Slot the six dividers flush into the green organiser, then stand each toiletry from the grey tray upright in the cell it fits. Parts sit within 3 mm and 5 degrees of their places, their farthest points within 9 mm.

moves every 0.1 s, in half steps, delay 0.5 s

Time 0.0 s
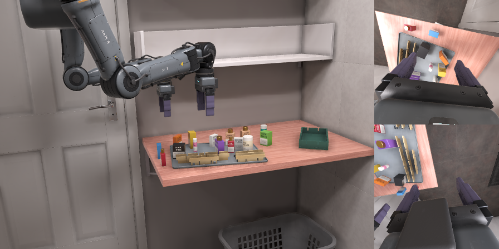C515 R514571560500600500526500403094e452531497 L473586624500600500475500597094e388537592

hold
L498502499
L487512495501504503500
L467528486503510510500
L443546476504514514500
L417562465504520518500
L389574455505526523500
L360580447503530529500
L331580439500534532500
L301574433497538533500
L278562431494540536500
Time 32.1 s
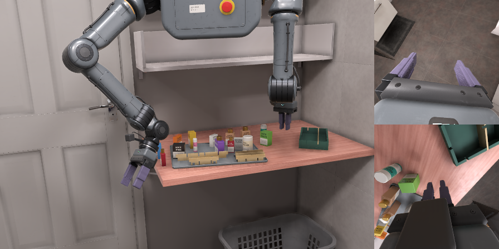C515 R607611633501600500576500435018e582549546 L446623519457574447445525580094e414513530

R396490470500524500500e540496501
R398494471500522500500e540500518
R398498471499522502500e533504533
R396500470499524502500
R396500470499524502500
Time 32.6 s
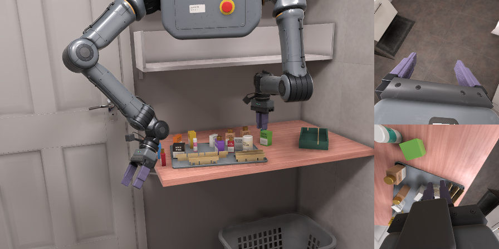C515 R579607625500600500560500420018e590547536 L446623519458574447445525580094e414513530

R398500471499522502500
R396500470500522500500
R396502470502524501500
R398510471501524503500
R412534473499522502500
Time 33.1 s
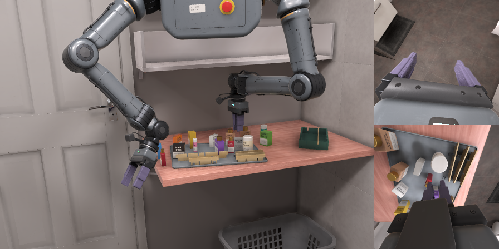C515 R550606616500600500540500408018e601547542 L446623519458574448445525580094e414513530

R429554477499518502500
R458556485500512500500
R484548492500506500500
R496532501
R500518500
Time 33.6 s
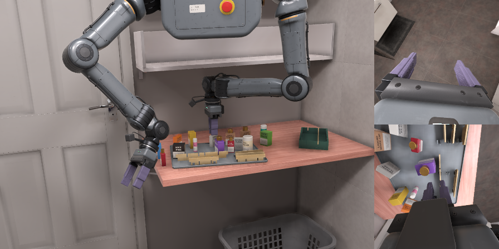C515 R522607607500600500519500402018e596550557 L446623519457574448446525580094e414513530

R500508500
hold
hold
hold
R499512502
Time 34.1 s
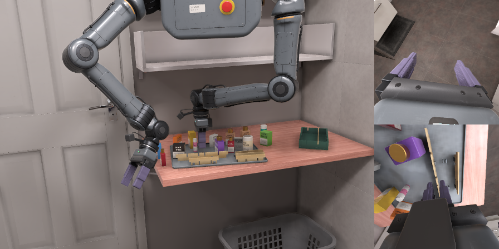C515 R512620604500600500508500400018e585550556 L446623519457574448446525580094e414513530

R497524501
R498530499
R499530497
R500528500
R500522500
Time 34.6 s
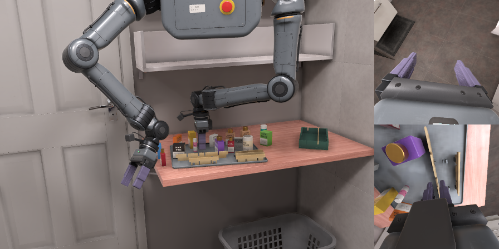C515 R512621604500600500509500400018e584550556 L446623519457574448445525580094e414513530

R500512500
R500504500
hold
R500500500500500500482
hold
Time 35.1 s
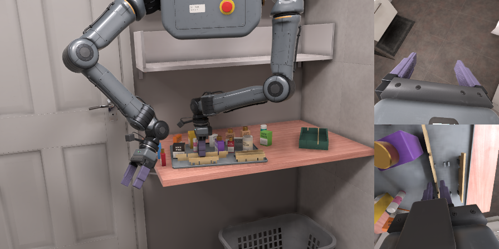C515 R511629604500600500509500400018e580550554 L446623519457574448445525580094e414513530

hold
hold
hold
hold
R500480500
R500458500
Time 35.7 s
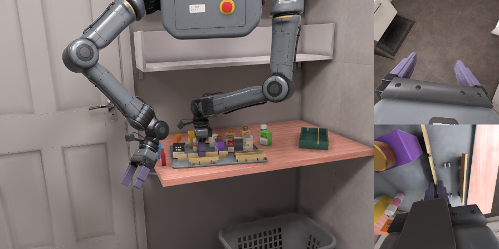C515 R511630604500600500509500400004e580550553 L446623519457574448445525580094e414513530

R504432501
R508412503
R525408509498492499500
R548416519498484499500
R575442528500480500500
R592472534500476500500
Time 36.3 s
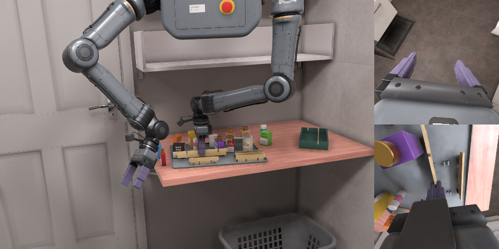C515 R511626604500600500509500400002e582550554 L446623519458574448445525580094e414513530

R602494536498474499500e536492445
R603502538501476498500e521492440
R603506540501476498500e508492446
R603506540500476500500e496494452
R601506539500476500500e485496459
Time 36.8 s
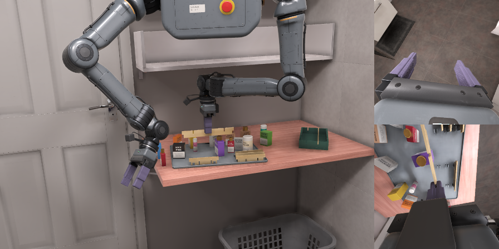C515 R522604608500600500518500402002e596550559 L446623519458574448445525580094e414513530

R601506538501474498500
R601506538501474498500
R601506538501476498500
R601506538501476498500
R603506538501476496500
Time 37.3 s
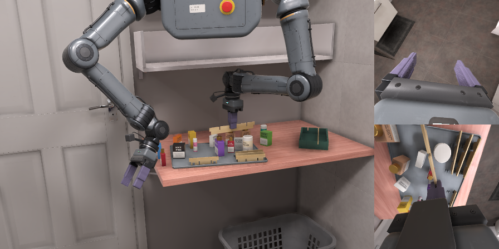C515 R550604618499600499541500409002e599548544 L446623519458574447445525580094e414513530

R603506540500476494500
R603504540500476494500
R603504540499476496500
R601506538499474496500
R601504539499474496500
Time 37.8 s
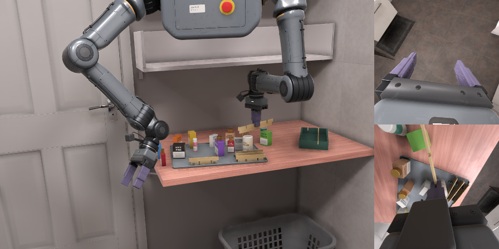C515 R578605629500600500562500421002e590548540 L446623519457574448445525580094e414513530

R603504538499476496500
R603504538499476496500
R601506538498476495500
R598514536498478495500
R588522533500480494500
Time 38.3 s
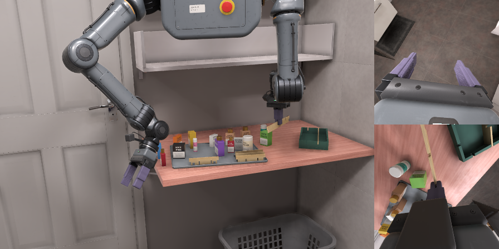C515 R606607639504600500579497438002e587550550 L446623519457574448446525580094e414513530

R560532521500486494500
R531538509499492496500
R509532503499498496500
R502520501499500496500
hold
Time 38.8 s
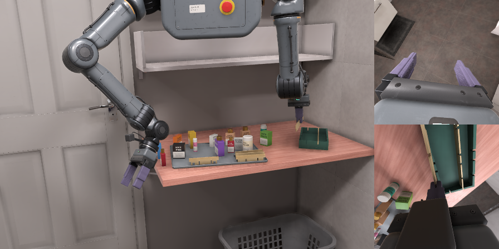C515 R634609650508600499590493458002e595550567 L446623519458574448446525580094e414513530

hold
hold
hold
R498506499
R497512501
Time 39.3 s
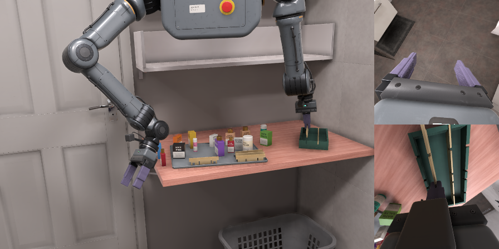C515 R643617653513599499593488465002e602548571 L446623519458574448445525580094e414513530

R497514501
R498512499
R499508497
R499504497
R499502497
R499502497
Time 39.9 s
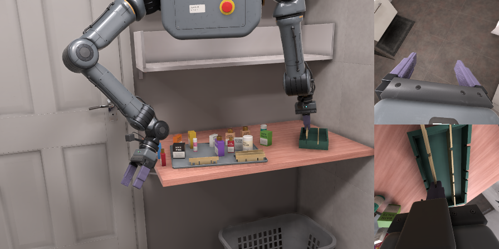C515 R643619653513599499593488464002e602548571 L446623519457574448445525580094e414513530

R499506497497500501500
R499510497495500502500
R497510497
R497508497497500501500
R499510496
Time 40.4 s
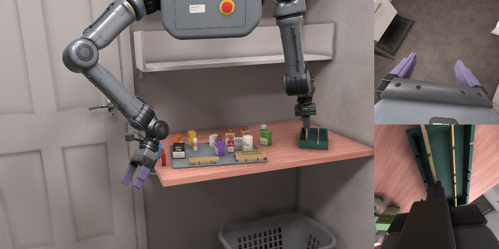C515 R643621652513599499593488464002e602548571 L446623519457574448445525580094e414513530

R499510497500500500500
hold
hold
hold
R500508500502500501500
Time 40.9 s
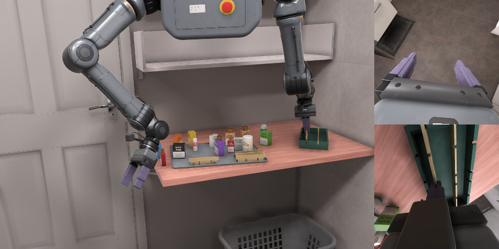C515 R642622652511599496593488465002e602548572 L446623519458574448446525580094e414513530

R502512501503500503500
R502514501506500502500
R499516502508500503500
R499516502509500505500
R499516502510500508500
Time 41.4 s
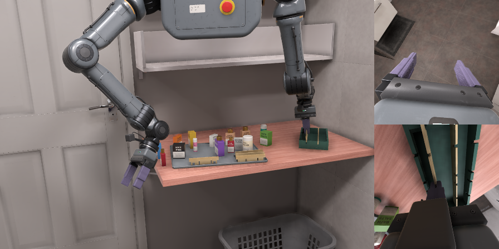C515 R642623652511599495593488465002e603548573 L446623519458574448446525580094e414513530

R497516501510500508500
R497520501511500506500
R497520501509500503500
R497522501
hold
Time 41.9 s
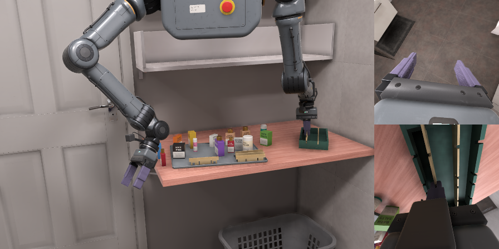C515 R643626652504600496594494465003e601547576 L446623519458574448446525580094e414513530

hold
R497520501
R499516502
hold
hold
hold
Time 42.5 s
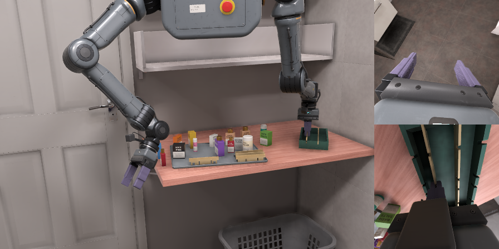C515 R643626652499600498594500465002e600547578 L446624519458574448446525580094e414513530

R497520501510500497500
R496522499515500495500
hold
R494522498
hold
R494522498507500498500
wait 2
R495524496510500497500
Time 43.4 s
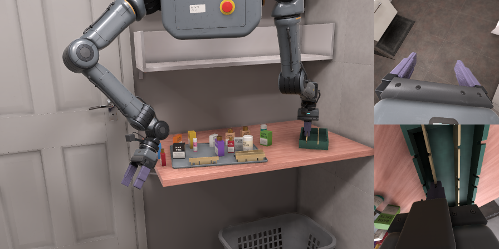C515 R643627652501600502594500465003e599548576 L446623519458574448446525580094e414513530

R494526494515500495500
hold
hold
R494526494
hold
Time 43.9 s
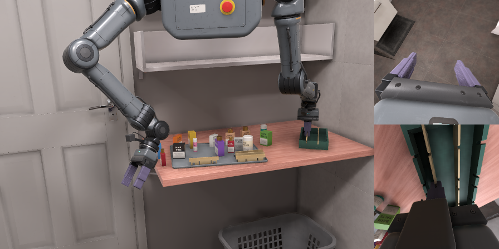C515 R643627652501600502594500465002e598548575 L447624519458574448446525580094e414513530

R494524494
R497514497503500499500
R498504499500500500510
R500500500500500500507
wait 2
R501498503
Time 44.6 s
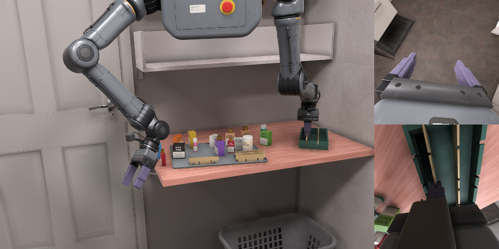C515 R643627652503600507594500465002e597549573 L447624520458574448446525580094e414513530

R501484503492500504500
R500470500485500505500
R498470493
R493482483496500501500
R493494483
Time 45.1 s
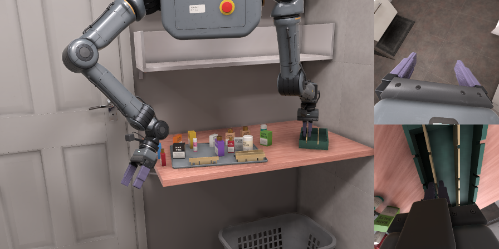C515 R643627652503600507594500465012e597549573 L446623519457574448445525580094e414513530

hold
hold
R500502500499500502491
hold
hold
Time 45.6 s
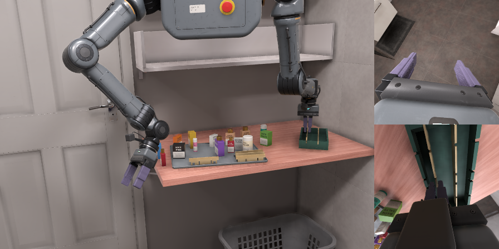C515 R642621650501600500594499465009e597548574 L446623519457574448445525580094e414513530

hold
R500500500
hold
hold
R500504500
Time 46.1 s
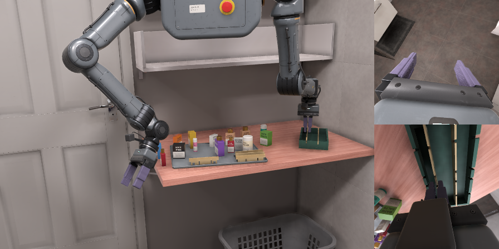C515 R642621650500600500594500465009e597548574 L446623519457574448445525580094e414513530

R500508500
R498510499
R499510497
R498512495
R496516494
R494520492
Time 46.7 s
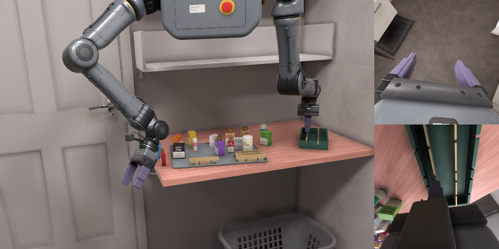C515 R642621650500600500594500465000e597548574 L446623519457574448445525580094e414513530

R494526492
R493530489
R491534488
hold
hold
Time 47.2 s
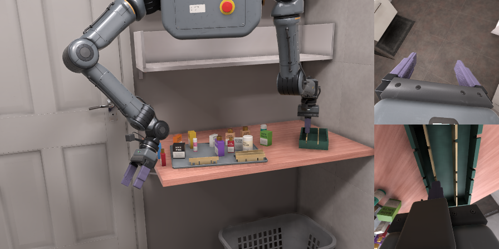C515 R642622650500600500594500465000e597548574 L446623519458574448446525580094e414513530

hold
R490538486
R488540485502500501500
R486540485
hold
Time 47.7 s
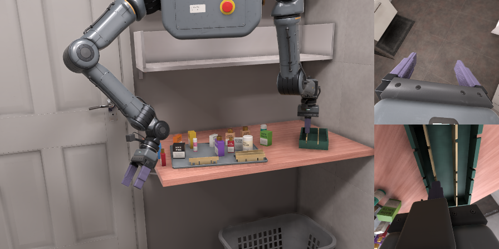C515 R642622650500600499594500465000e597548574 L447624520458574448446525580094e414513530

hold
R487544483
R485546482
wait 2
R488536485
R491526488
R494516492
R497506497
R498502499
